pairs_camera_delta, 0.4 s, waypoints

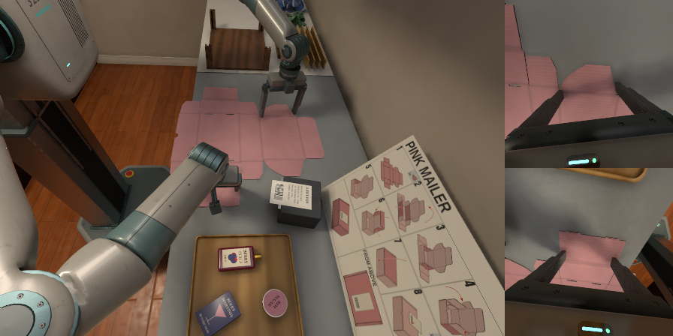R -110 60 739, -8 27 96, -100 1 -8, 111. L 103 -222 959, -11 58 81, 96 -14 24, 128. Base. Camera 660, 6 -58 -81

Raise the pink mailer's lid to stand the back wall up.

R: position x=-2 y=+8 z=+13 rotation rx=-0.1 ry=+0.2 rz=+0.1 | L: position x=-5 y=-5 z=-7 rotation rx=-5.6 ry=-1.0 rz=-1.0 | base forward=+0 left=+0 turn_left=+0.0
